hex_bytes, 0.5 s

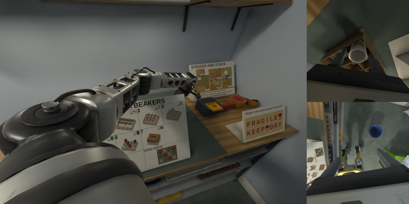R 365 124 -38, 0 100 0, 61 0 -79, 110. L 146 452 553, -18 98 10, -50 0 -87, 66. Base. Head 52 36. Camera 522, 0 59 80, 100 0 0

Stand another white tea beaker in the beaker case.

8008008008008008000008EB8364F283E8328E266F800800800800800
